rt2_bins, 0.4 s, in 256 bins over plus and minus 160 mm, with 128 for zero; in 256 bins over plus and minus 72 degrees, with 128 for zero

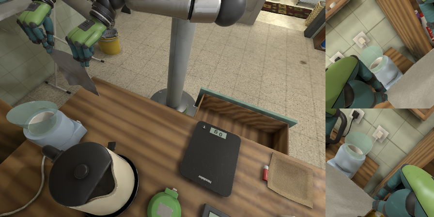R 608 -345 1064, 31 8 -95, 95 7 31, 0, tips 13 41 125, 17 51 126, 7 45 63, -11 43 56, -22 42 51. L 625 -194 1060, 28 -13 -95, -91 29 -31, 0, tips 13 -40 126, 17 -49 125, 7 -45 63, -10 -43 56, -22 -41 51. Camera 911 172 1388, -53 -16 -83, -33 94 2

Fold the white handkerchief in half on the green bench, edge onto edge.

0 129 128 126 128 128 128 255 128 128 128 128 128 128 128 128 128 128 128 128 128 128 128 129 128 126 128 128 128 255 128 128 128 128 128 128 128 128 128 128 128 128 128 128 128
